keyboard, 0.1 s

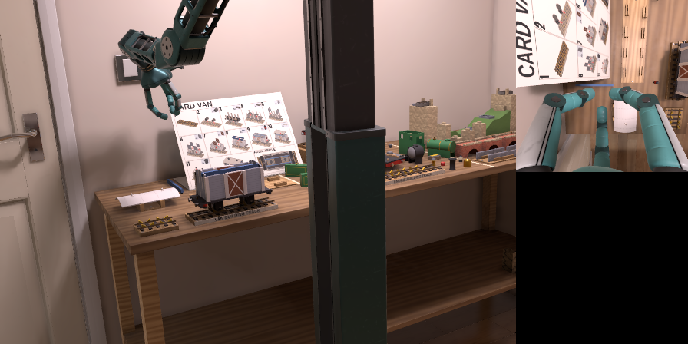R -283 182 1616, 28 95 13, -7 16 -99, 27, tips 0 -22 153, 19 11 153, -19 11 152. Base. Camera 436, -2 24 97, 100 7 0

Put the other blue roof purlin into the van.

> f6 x1
